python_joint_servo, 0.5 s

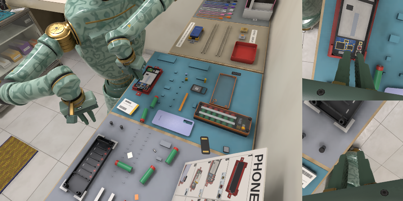R joints 89 62 -59 113 142 -138 -67, 483 -315 71, 0 1 -100, -20 -98 -1, 17. L joints 136 -8 -110 91 154 -101 58, 415 -44 81, -1 27 -96, 87 47 12, 10. Torso joints 199. Base. Camera 941 -293 610, -56 31 -77, 57 81 -9
right.servo_j([1.546, 1.073, -1.026, 1.964, 2.483, -2.409, -1.170])
right.gripper.move(0.017)
left.servo_j([2.379, -0.137, -1.919, 1.594, 2.693, -1.764, 1.007])
left.gripper.move(0.010)
torso.move(0.199)
base.move(0.000, 0.000, 0.000)

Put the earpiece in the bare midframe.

right.servo_j([1.543, 1.073, -1.024, 1.960, 2.481, -2.409, -1.174])
left.servo_j([2.377, -0.140, -1.921, 1.588, 2.694, -1.766, 1.005])
base.move(0.017, -0.043, 0.088)
